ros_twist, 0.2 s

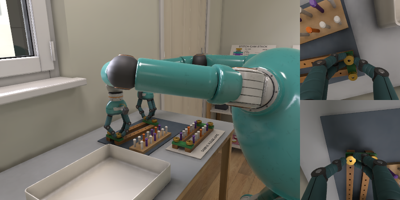R 595 -13 55, 0 0 -100, -100 6 0, 16, tips 0 -17 145, 12 15 146, -12 17 146. L 569 226 53, 0 1 -100, 38 93 0, 16, tips 0 17 145, 12 -16 146, -12 -16 146. Base. Camera -55 900 445, 54 -80 -27, -83 -56 -2

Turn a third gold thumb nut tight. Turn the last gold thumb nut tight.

right_twist: {linear: {x: 0.000, y: 0.000, z: 0.000}, angular: {x: -0.04, y: -0.02, z: -1.99}}
right_gripper: {position: 0.001}
right_thumb: {thumb_x: 0.000, thumb_y: 0.019, thumb_z: -0.008}
right_index: {index_x: 0.000, index_y: -0.012, index_z: -0.005}
right_middle: {middle_x: 0.000, middle_y: -0.019, middle_z: -0.005}
left_twist: {linear: {x: 0.001, y: -0.004, z: -0.003}, angular: {x: 0.03, y: 0.02, z: -2.00}}
left_gripper: {position: 0.001}
left_thumb: {thumb_x: 0.000, thumb_y: -0.011, thumb_z: -0.005}
left_index: {index_x: 0.000, index_y: 0.012, index_z: -0.005}
left_middle: {middle_x: 0.000, middle_y: 0.015, middle_z: -0.006}
cmd_vel: {linear: {x: 0.000, y: 0.000}, angular: {z: 0.00}}
